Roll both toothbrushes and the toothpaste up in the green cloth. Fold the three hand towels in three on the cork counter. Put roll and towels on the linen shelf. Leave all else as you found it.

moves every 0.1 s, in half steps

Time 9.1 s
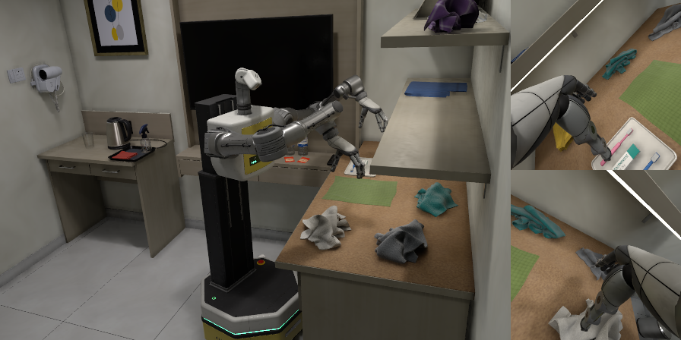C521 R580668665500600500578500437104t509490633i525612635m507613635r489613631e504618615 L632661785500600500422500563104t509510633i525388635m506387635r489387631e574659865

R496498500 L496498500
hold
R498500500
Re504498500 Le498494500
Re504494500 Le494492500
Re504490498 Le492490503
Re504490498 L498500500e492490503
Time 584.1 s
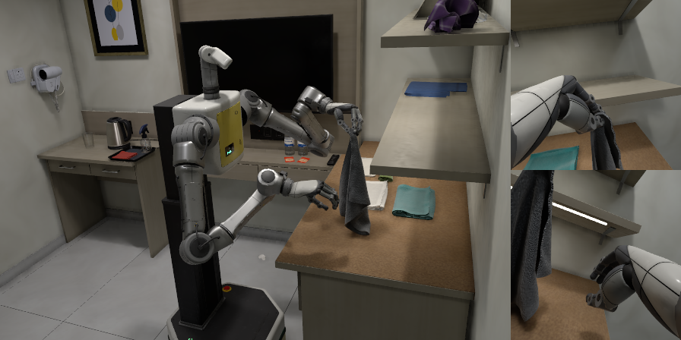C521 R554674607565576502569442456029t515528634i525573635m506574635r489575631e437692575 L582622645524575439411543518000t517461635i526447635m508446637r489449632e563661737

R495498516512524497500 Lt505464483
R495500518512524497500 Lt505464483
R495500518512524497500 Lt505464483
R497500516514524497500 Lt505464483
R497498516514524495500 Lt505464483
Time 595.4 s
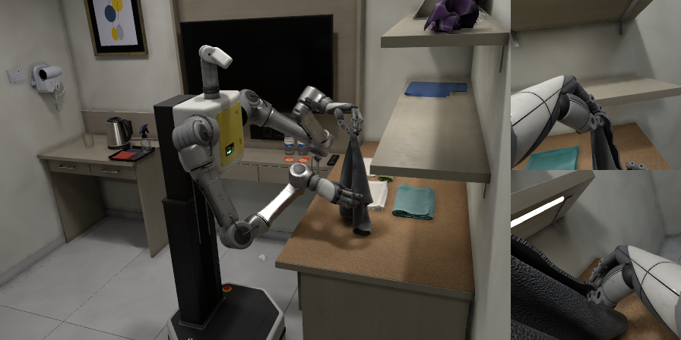C521 R582679628592538509509500400014t516534634i525566635m506564635r489565631e469700608 L582621646524575439411543518000t517461635i526447635m508446637r489449632e563661737

Rt500503500i500496500m500495500r500495500 Lt505464483
Rt500503500i500496500m500495500r500495500 Lt505464483
Rt501503500i500495500m500495500r500495500 Lt505464483
Rt501503500i500495500m500495500r500495500 Lt505464483
Rt501504501i500495500m500495500r500495500 Lt505464483
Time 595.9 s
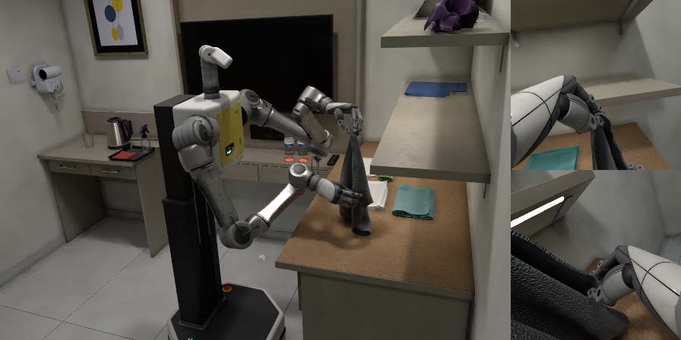C521 R582679628592538509509500400003t517538634i525559636m506556636r489557632e469699608 L582621646524575439411543518000t517461635i526447635m508446637r489449632e563661737

Ri500495500m500494500r500494500 Lt505464483
Rt501506500i500494500 Lt505464483
Rt501508499i500494499 Lt505464483
Rt502513496i499494498m500494497 Lt505464483
Rt503526491i496487495m499490495 Lt505464483
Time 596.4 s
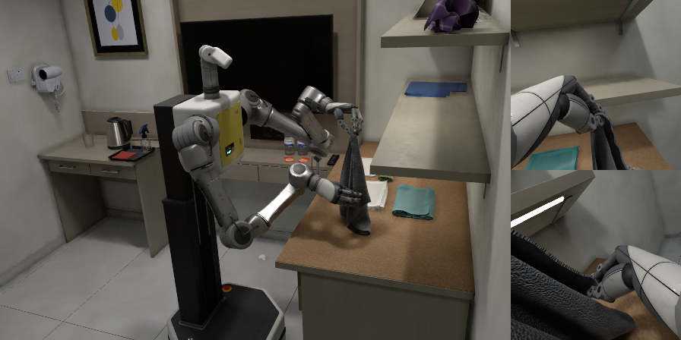C521 R582679628592538509509500400000t516539636i526555636m507555638r489552632e469699608 L582621646524575439411543518000t517461635i526447635m508446637r489449632e563661737

Rt505537483i495481491m499486492 Lt505464483
Rt505538482i495481491 Lt505464483
R496498498t505538482 Lt505464483
R494498498t505537482 Lt505464483
R494496498t505537483 Lt505464483
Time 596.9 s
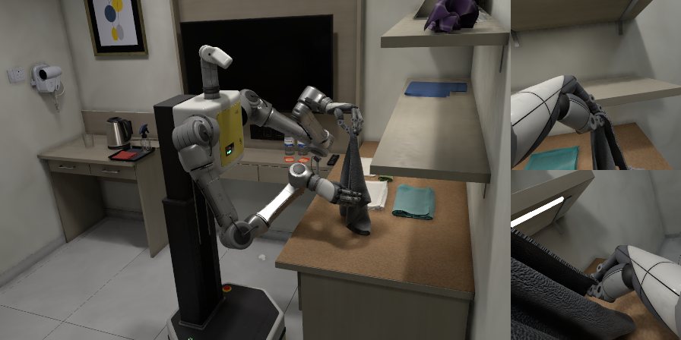C521 R581678627592538509509500400000t517540635i526553635m510557638r489552632e468700607 L582621646524575439411543518000t517461635i526447635m508446637r489449632e563661737

R494496500t505537483 Lt505464483
Rt505537483 Lt505464483
Rt505537483 Lt505464483
Rt505537483 Lt505464483
Rt505537483 Lt505464483
Rt505537483 Lt505464483
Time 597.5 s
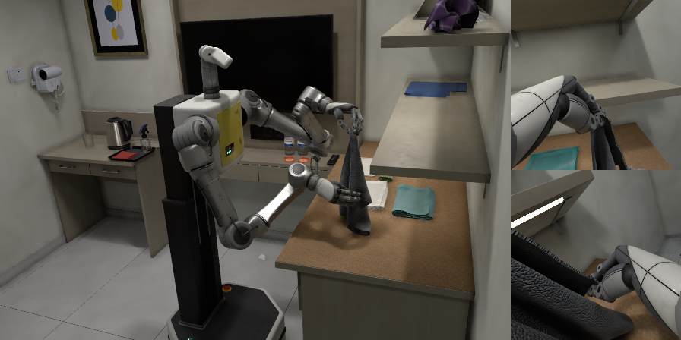C521 R581678627592538509509500400000t517540635i526553635m510557638r489552632e468700608 L582621646524575439411543518000t517461635i526447635m508446637r489449632e563661737

Rt505537483 Lt505464483
Rt505537483 Lt505464483
Rt505537483 Lt505464483
Rt505537483 Lt505464483
Rt505537483 Lt505464483
Rt505537483 Lt505464483
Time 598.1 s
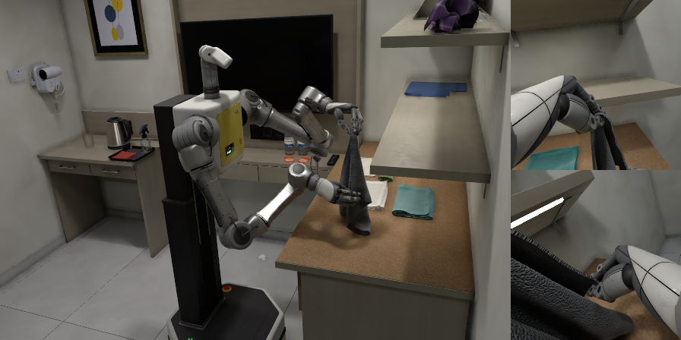C521 R581678627592538509509500400000t517540635i526553635m510557638r489552632e468700608 L582621646524575439411543518000t517461635i526447635m508446637r489449632e563661737

Rt505537483 Lt505464483
Rt505537483 Lt505464483
Rt505537483 Lt505464483
R494496496t505537483 Lt505464483
R485488489496502506500t505537483 L498498502t505464483
R474478478491504511500t505537483 L498498504t505464483
R468468468487504517500t505537483e510492479 L498498506t505464483
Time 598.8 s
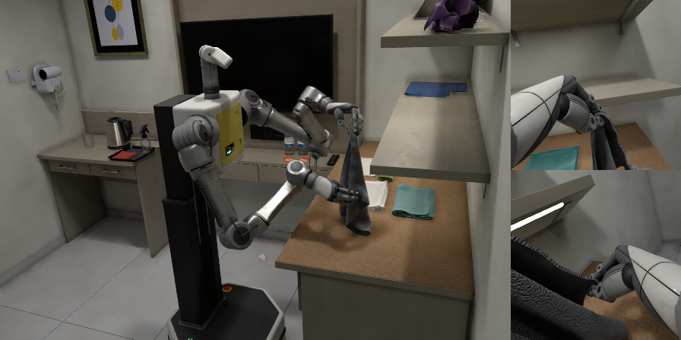C521 R578676624590543506508497400000t517540635i526553635m510557638r489552632e468700607 L583621646524575439411543518000t517461635i526447635m508446637r489449632e563661737

R463462461485504519500t505537483e514488471 L498498506t505464483
R467460462483500519500t505537483 L500498506t505464483
R473460464483498517500t505537483 L501498508t505464483
R477460466483496515500t505537483 L499498512t505464483
R478460468483494515500t505537483 L497498514t505464483
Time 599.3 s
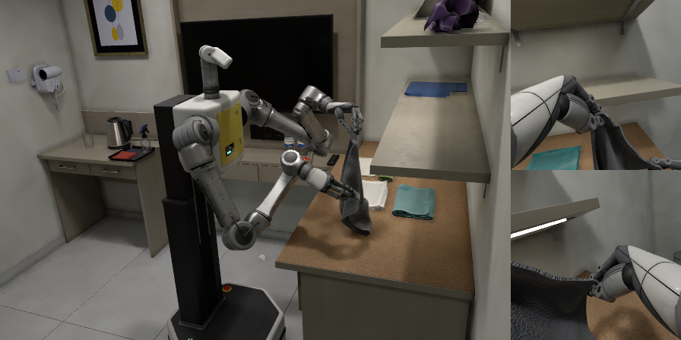C521 R570667615582557500511484402000t517541635i526553635m510557638r489552632e471696599 L583622648524575439411543518000t517461635i526447635m508446637r489449632e563662739

R480458469483492515500t505537483e519476458 L497498512t505464483
R482458473483490513500t505537483e521472456 L497498512t505464483
R486456477483488513500t505537483e521470458 L497498510t505464483
R487458481483486515500t505537483e521470462 L499498510t505464483
R487458485481486515500t505537483e523468462 L499498510t505464483
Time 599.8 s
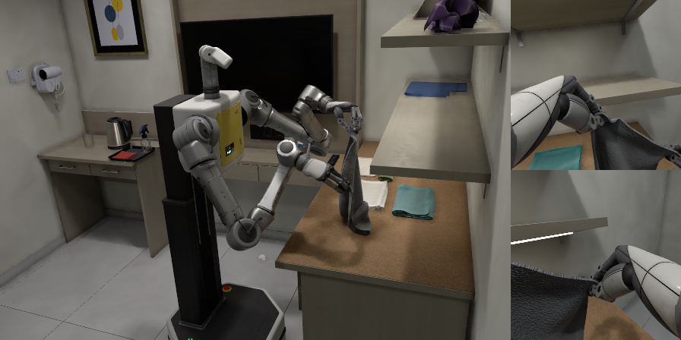C521 R566657608574568498524472407000t517541635i526553635m510557638r489552632e476689589 L583622651524575439411543518000t517461635i526447635m508446637r489449632e562662742

R487460485481486515500t505536483e521468460 L499500512t505464483
R489458487481484513500t505536483 L499500510t505464483
R489458489481482513500t505536483 L499502510500502498500t505464483
R489458491479480514500t505536483 L499502510t505464483
R489456493479480514500t505536483 L499502510t505464483
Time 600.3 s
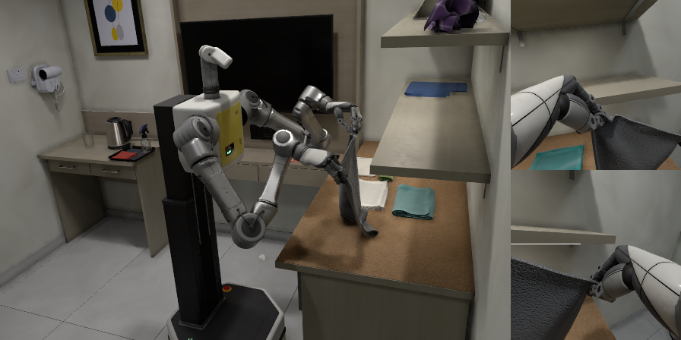C521 R563647605565576496542460418000t517541635i526553635m510557638r489552632e481681580 L584622654524575438412544519000t517461635i526447635m508446637r489449632e561663745

R492454495479480514500t505536483e521454460 L497500510t505464483
R494452498479478512500t505536483e521452460 L497500510t505464483
R494450500479476512500t505536483e521450462 L497496510498500498500t505464483
R492446501479474512500t505536483 L499494512t505464483
R494442502479472512500t505536483 L497490514t505464483
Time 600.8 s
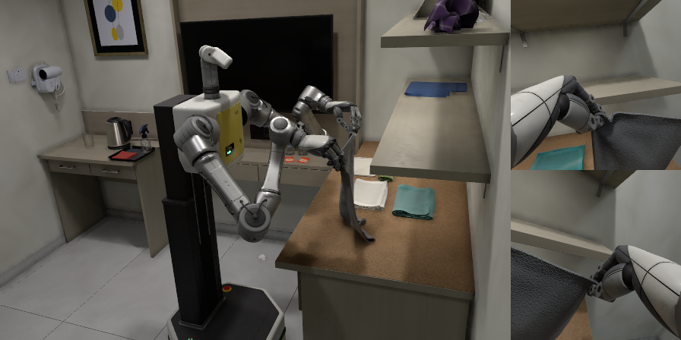C521 R562635604557582494562452438000t517541635i526553635m510557638r489552632e487669570 L584622656525574438412545518000t517461635i526447635m508446637r489449632e560664748

R494440502479470512500t505536483 L497486516t505464483
R494440504479472510500t505536483 L497482514500498498500t505464483
R494438502481476507500t505536483e518442471 L497478510t505464483
R494436502484482503500t505536483e520442476 L494472506t505464483
R494432500488486501500t505536483 L494466504t505464483
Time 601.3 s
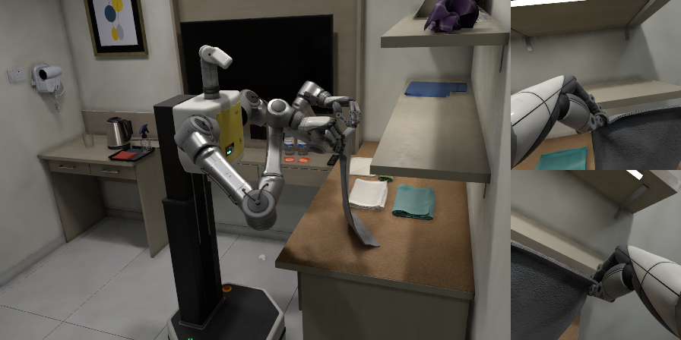C521 R561619605553584491576448461000t517541635i526553635m510557638r489552632e492654563 L583617659526574438413545518000t517461635i526447635m508446637r489449632e562661748

R494428500492490501500t505536483 L494452504500500498500t505464483
R496422500494492500500t505536483 L496438502500498498500t505464483
R496422500494494500500t505536483 L496428502t505464483
R494430500494496500500t505536483e517428483 L496430502t505464483
R494446500496496500500t505536483e498428470 L494444502500500498500t505464483
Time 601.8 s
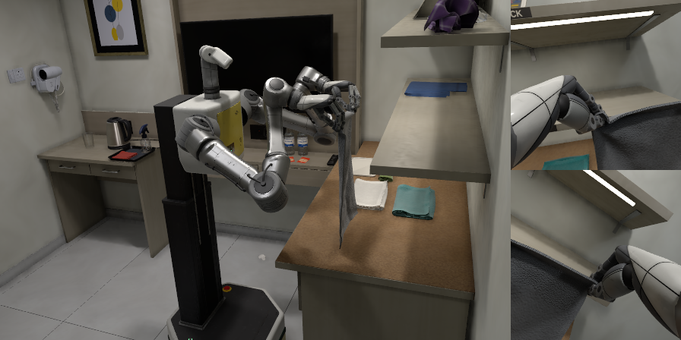C521 R561601605552584489579447468000t517541635i526553635m510557638r489552632e500638561 L583601659527574438413546517000t517461635i526447635m508446637r489449632e569649742

R496464500t505536483e485444467 L494462502t505464483
R496482500t505536483 L496480500t505464483
Rt505536483 Lt505464483
Rt505536483 Lt505464483
Rt505536483 Lt505464483
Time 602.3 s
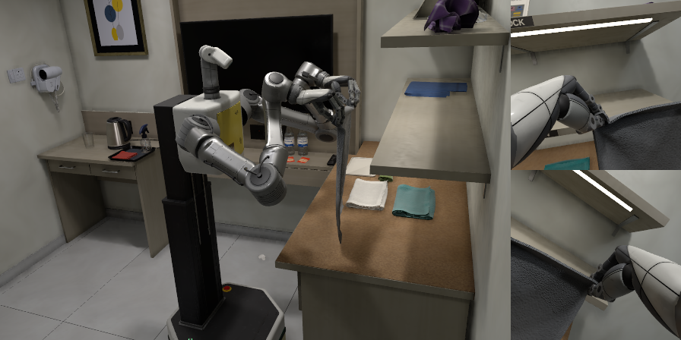C521 R560598605553584489579447469000t517541635i526553635m510557638r489552632e498630557 L583598659527573438413547517000t517461635i526447635m508446637r489449632e571645740

Rt505536483 Lt505464483
Rt505536483 Lt505464483
Rt505536483 Lt505464483
R498498502t505536483 Lt505464483
Rt505536483 Lt505464483
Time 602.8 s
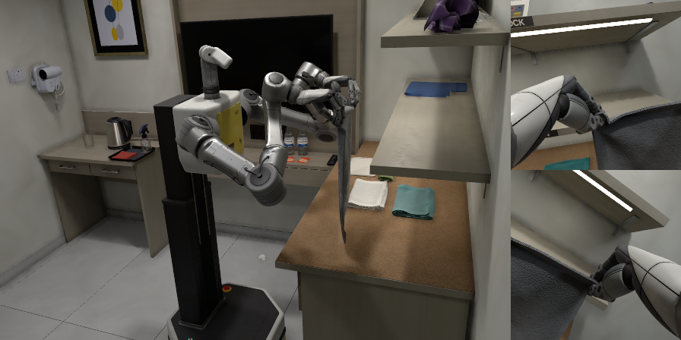C521 R560598605553584489579447469000t517541635i526553635m510557638r489552632e498630557 L583598659527573438413547517000t517461635i526447635m508446637r489449632e571645740

Rt505536483 Lt505464483
Rt505536483 Lt505464483
Rt505536483 Lt505464483
Rt505536483 Lt505464483
Rt505536483 Lt505464483
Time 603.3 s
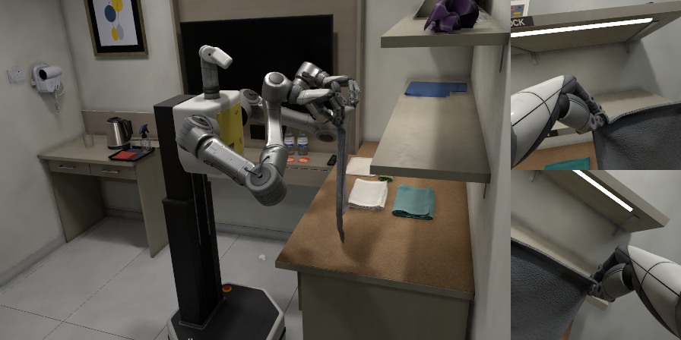C521 R560598605553584489579447469000t517541635i526553635m510557638r489552632e498630557 L583598659527573438413547517000t517461635i526447635m508446637r489449632e571645740

Rt505536483 Lt505464483
Rt505536483 Lt505464483
Rt505536483 Lt505464483
Rt505536483 Lt505464483
Rt505536483 Lt505464483
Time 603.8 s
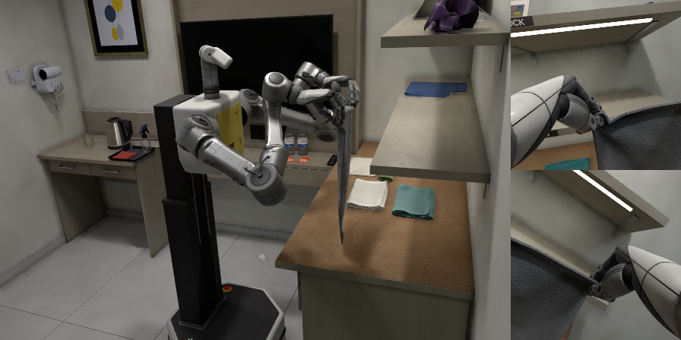C521 R561598605553584489579447469000t517541635i526553635m510557638r489552632e498630557 L583598659527573438413547517000t517461635i526447635m508446637r489449632e571645740

Rt505536483 Lt505464483
Rt505536483 Lt505464483
Rt505536483 Lt505464483
Rt505536483 Lt505464483
Rt505536483 Lt505464483
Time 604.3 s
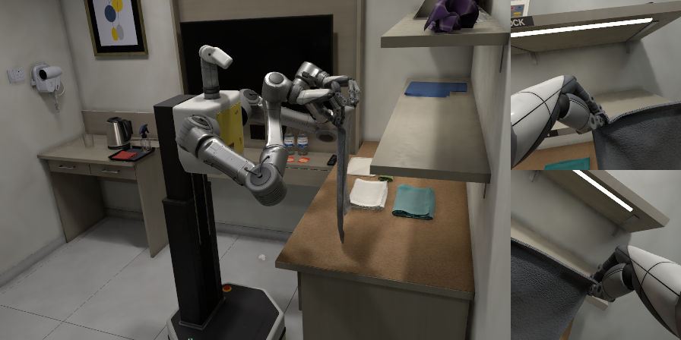C521 R561598605553584489579447469000t517541635i526553635m510557638r489552632e498630557 L583598659527573438413547517000t517461635i526447635m508446637r489449632e571645740

Rt505536483 Lt505464483
Rt505536483 Lt505464483
Rt505536483 Lt505464483
Rt505536483 Lt505464483
Rt505536483 Lt505464483
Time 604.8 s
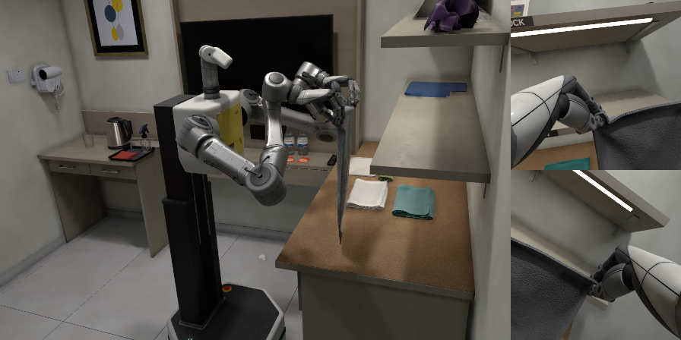C521 R561598605553584489579447469000t517541635i526553635m510557638r489552632e498630557 L583598659527573438413547517000t517461635i526447635m508446637r489449632e571645740

Rt505536483 Lt505464483
Rt505536483 Lt505464483
Rt505536483 Lt505464483
Rt505536483 Lt505464483
Rt505536483 Lt505464483
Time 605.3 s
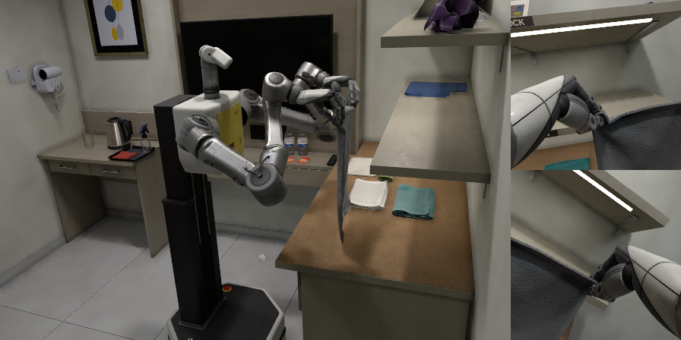C521 R561598605553584489579447469000t517541635i526553635m510557638r489552632e498630557 L583598659527573438413547517000t517461635i526447635m508446637r489449632e571645740

Rt505536483 Lt505464483
Rt505536483 Lt505464483
Rt505536483 Lt505464483
Rt505536483 Lt505464483
Rt505536483 Lt505464483
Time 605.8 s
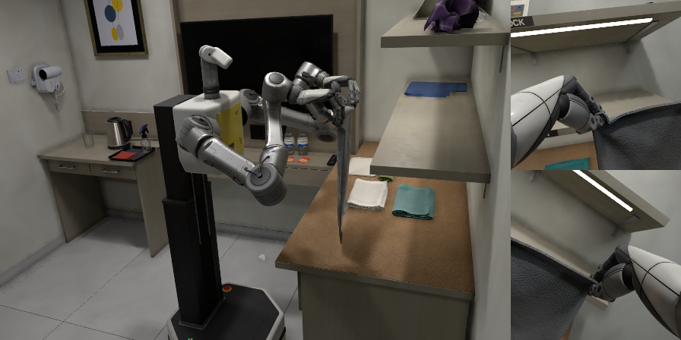C521 R561598605553584489579447469000t517541635i526553635m510557638r489552632e498630557 L583598659527573438413547517000t517461635i526447635m508446637r489449632e571645740

Rt505536483 Lt505464483
Rt505536483 Lt505464483
Rt505536483 Lt505464483
Rt505536483 Lt505464483
Rt505536483 Lt505464483
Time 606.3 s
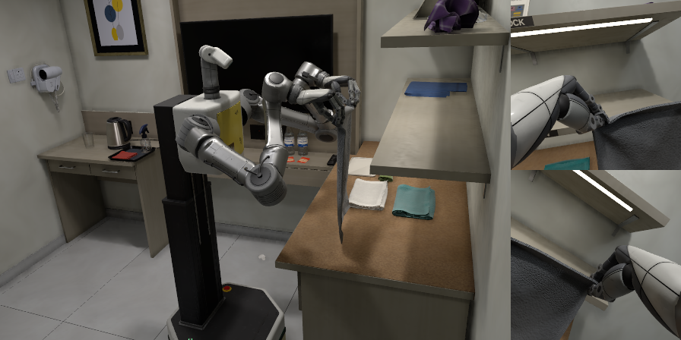C521 R561598605553584489579447469000t517541635i526553635m510557638r489552632e498630557 L583598659527573438413547517000t517461635i526447635m508446637r489449632e571645740

Rt505536483 Lt505464483
Rt505536483 Lt505464483
Rt505536483 Lt505464483
R496500502t505536483 L496502502t505464483
R496510502t505536483e487502491 L496510502t505464483
R496520502t505536483e477502482 L496520500t505464483
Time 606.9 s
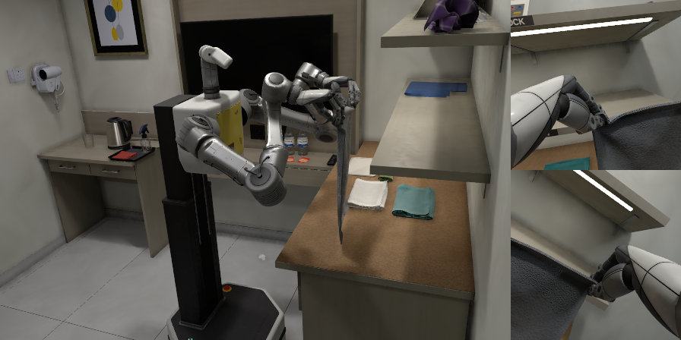C521 R560599605553584489579447469000t517541635i526553635m510557638r489552632e498630556 L582599659527573438413547517000t517461635i526447635m508446637r489449632e571646741

R496528500t505536483e470504478 L496530500t505464483
R500532500t505536483e475514484 L500534500t505464483
R510530497t505536483 L510528495t505464483
R519524493500500502500t505536483 L521522492500502502500t505464483
R529520488500500506500t505536483 L531520488500502504500t505464483
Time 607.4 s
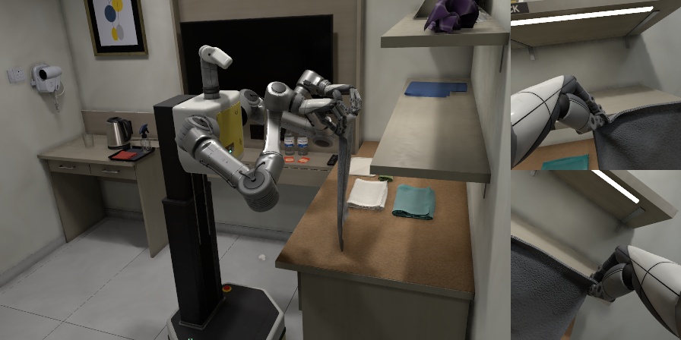C521 R563607604552585489579447469000t517541635i526553635m510557638r489552632e493633553 L585607658527574438413546517000t517461635i526447635m508446637r489449632e568652743

R535520485t505536483 L535522487502502506500t505464483e495510512
R533524485502498504500t505536483 L533524487502502504500t505464483
R529528488t505536483 L529526490t505464483
R523532490502500502500t505536483 L523532490500502500500t505464483
R518536493t505536483 L519536493t505464483
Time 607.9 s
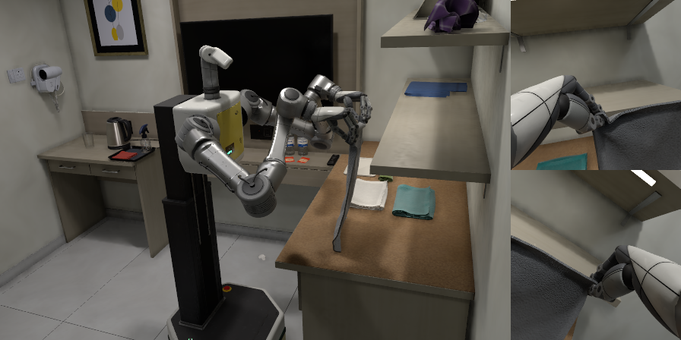C521 R571614601549587491581451469000t517541635i526553635m510557638r489552632e491637553 L593614654523575438412543519000t517461635i526447635m508446637r489449632e565656746

R512540495t505536483 L512540497500500500500t505464483
R506544498t505536483 L506544498t505464483
R502548500498500496500t505536483 L502548498502498496500t505464483
R500552500t505536483 L500550500502498494500t505464483
R502552500498500496500t505536483e475552510 L500554500502498494500t505464483
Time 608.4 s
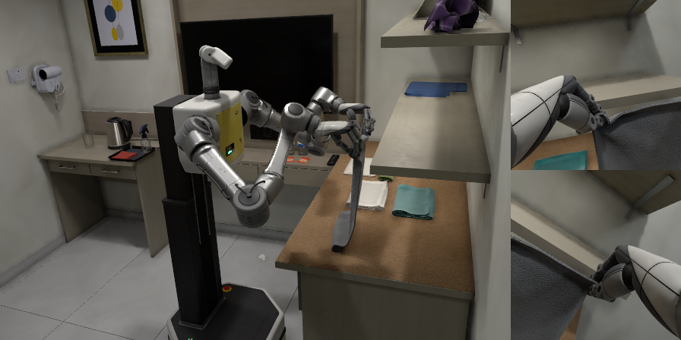C521 R573626600550586490581449469000t517541635i526553635m510557638r489552632e486647554 L595626654525575439413545519000t517461635i526447635m508446637r489449632e560665749

R502552500500500496500t505536483 L502552500502498496500t505464483
R504552500500500496500t505536483 L504552498502498496500t505464483
R506552498498500494500t505536483 L506550498502498494500t505464483
R506552496498500494500t505536483 L508552497502498494500t505464483e473530516
R508550495500500494500t505536483 L510550497500498494500t505464483e473528514
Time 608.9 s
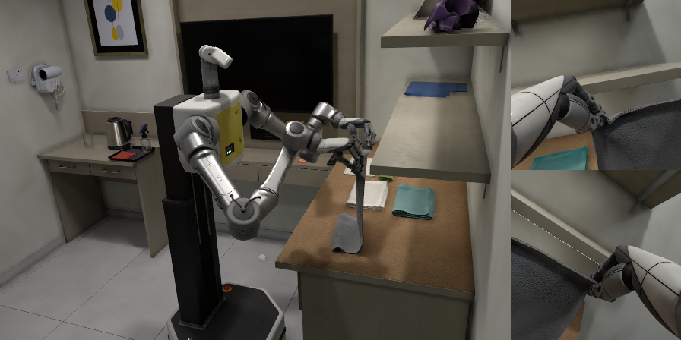C521 R575640599553584488579446470000t517541635i526553635m510557638r489552632e479658556 L597640653530575441414548519000t517461635i526447635m508446637r489449632e552674753

R510548497500500496500t505536483 L510550495500498494500t505464483e473528510
R514546497498500496500t505536483 L512546495500498494500t505464483
R516546493498500494500t505536483 L516544493502498494500t505464483
R519544493t505536483 L521542492t505464483
R525542488500500496500t505536483e486518507 L525542490500498496500t505464484
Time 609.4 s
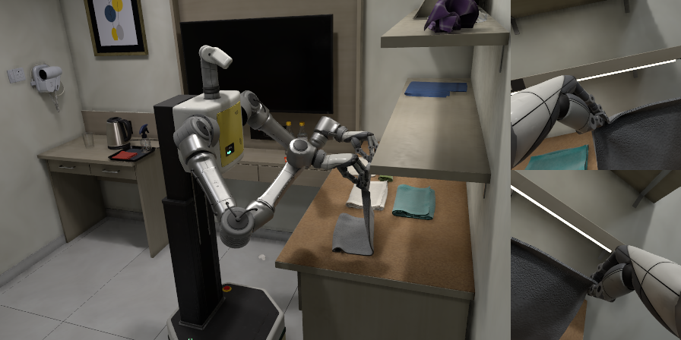C521 R579652597556582487576443470000t517541635i526553635m510557638r489552632e473666559 L602652651534574442416552518000t517461635i526447635m508446637r489449632e546680754

R529538488500500496500t505536483e492514507 L529540490500496494500t505464484
R531538486498500494500t505536483e495514508 L533538487t505464483
R533536485t505536483 L533536485502498496500t505464483
R535532485500500494500t505536483 L535530485502498494500t505464484
R535526485500500494500t505536483 L535526485500498494500t505464484
